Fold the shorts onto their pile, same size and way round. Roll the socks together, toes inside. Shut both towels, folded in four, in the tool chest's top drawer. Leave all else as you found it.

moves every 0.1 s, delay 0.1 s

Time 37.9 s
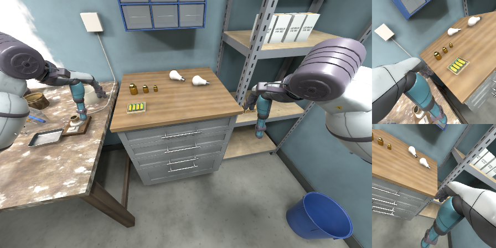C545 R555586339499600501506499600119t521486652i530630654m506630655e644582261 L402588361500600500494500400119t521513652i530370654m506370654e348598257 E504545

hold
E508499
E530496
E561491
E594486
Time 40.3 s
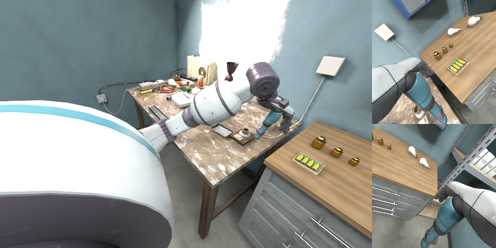C535 R622590218500600501594499535119t521486652i530630654m506630655e587586104 L580593366500600500407500464119t521513652i530370654m506370654e463602373 E570534

E393494
E373493
E355492
E340491
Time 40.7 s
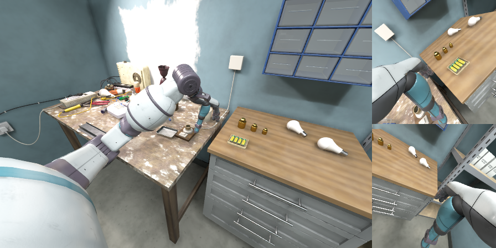C533 R613591276500600501568499573119t521486652i530630654m506630655e632587158 L508593388500600500433500426119t521513652i530370654m506370654e400603343 E543533

E329491
E321490
E318490
E319490
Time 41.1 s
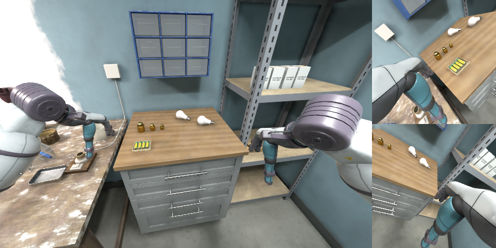C531 R548592341499600501500499600119t521486652i530630654m506630655e642588269 L394594353500600500501500400119t521513652i530370654m506370654e346604247 E500530

E324490
E333491
E346491
E362492
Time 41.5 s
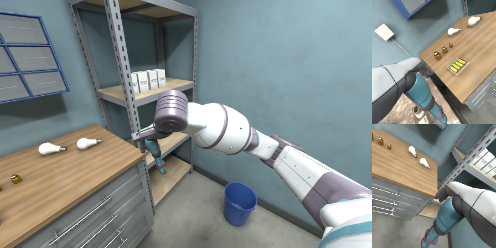C528 R454593345499600500431499573119t521486652i530630654m506630655e572589357 L334595248500600500569500428119t521513652i530370654m506370654e373605138 E457528

E381493
E403495
E427496
E453498
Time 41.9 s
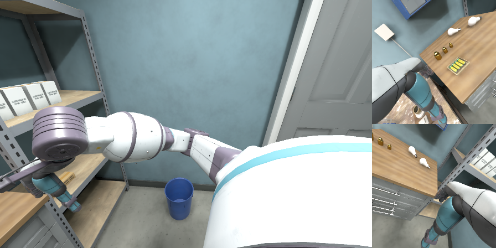C527 R398593306499600500403499526119t521486652i530630654m506630655e492590378 L346596161500600500597500475119t521513652i530370654m506370654e437606087 E425526

hold
hold
hold
hold
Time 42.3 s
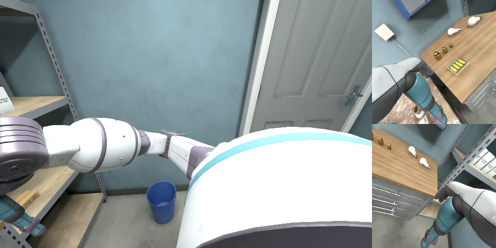C526 R391593298499600499402499518119t521486652i530630654m506630655e480590377 L352596149500600500598500483119t521513652i530370654m506370654e448606082 E420526

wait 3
R500498500 L500498500
R500493500e502486503 L500493500e501491498
R500486500e504475505 L500486500e502482496
R501479500500500501500e504470504 L501479500e502476496
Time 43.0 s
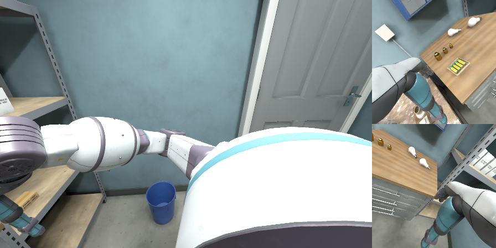C526 R390593298499600500402499518119t521486652i530630654m506630655e479587378 L352595148500600500599500483119t521513652i530370654m506370654e448605082 E420526

R501475500e502470503 L501475500e501475497
R500473501e501469502 L500473499500500501500e499474498
R499478500e502473502 L499478500e501477498
R499479500e502475501 L499479500e501478499
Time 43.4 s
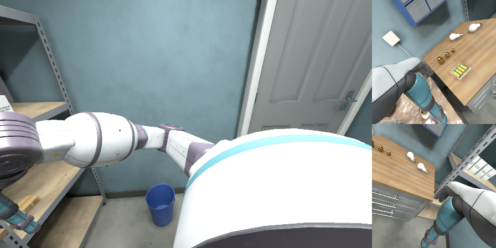C526 R389591298499600500402499518119t521486652i530630654m506630655e478585379 L350593149500600499599500483119t521513652i530370654m506370654e446604081 E420526

R500479500e502476500 L500479500e501478500
R500479500e502476500 L500478500e501478499
R500480500e502476501 L500480500e501478499
R500479500e502477501 L500480500e501479499
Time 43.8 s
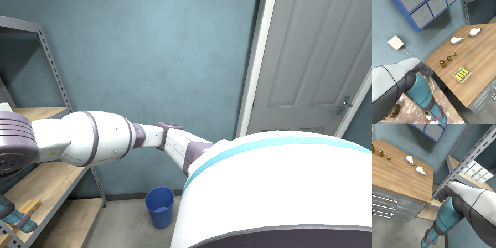C526 R386591298499600500402499518119t521486652i530630654m506630655e476583380 L347593149499600500599501483119t521513652i530370654m506370654e444603081 E420526

R500480500e502477500 L500481500e501480500
R500482500e503477500 L500481500e502479500
R500480500e503475500 L500480500e502477500
R500478500e503474500 L500478500e502476499
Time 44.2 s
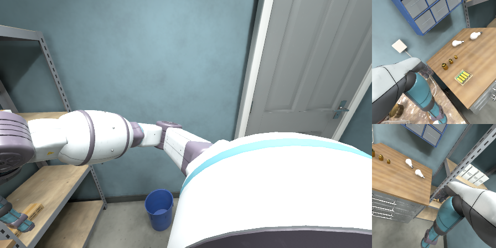C526 R384591299499600500402499518119t521486652i530630654m506630655e475582380 L345594150500600500599500483119t521513652i530370654m506370654e442603082 E420526

R500482500e504475500 L500482500e503477499
R500489500e506478500 L500489500e505480499
Re505487501 L500496500500500499500e504488499
R500500500 L500500500
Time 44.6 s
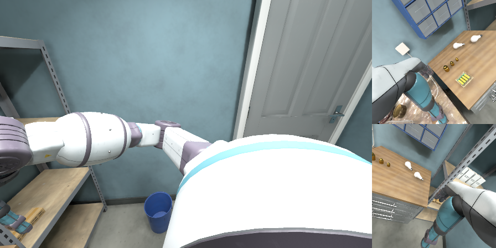C526 R381594299499600500402499518119t521486652i530630654m506630655e474581381 L342597150500600499599500483119t521513652i530370654m506370654e441603082 E420526

R500502500500500499500
hold
hold
hold
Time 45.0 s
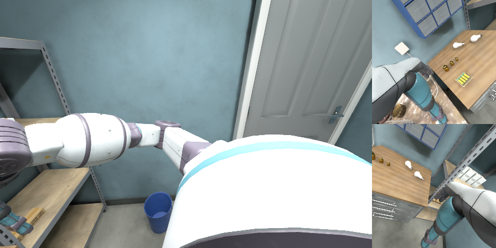C526 R381595299500600500402500518119t521486652i530630654m506630655e474580381 L343597150500600500599499483119t521513652i530370654m506370654e441602082 E420526

E510500
E534502
E567504
E599506
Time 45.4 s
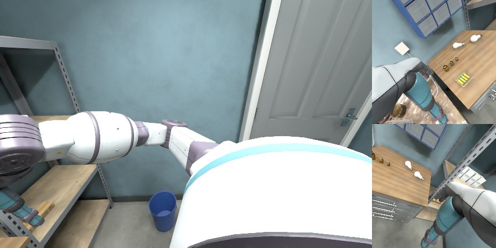C527 R387595308500600500403500525119t521486652i530630654m506630655e486580382 L337597162500600499597500476119t521513652i530370654m506370654e430602086 E425526

E619507
E623508
E610507
E582505
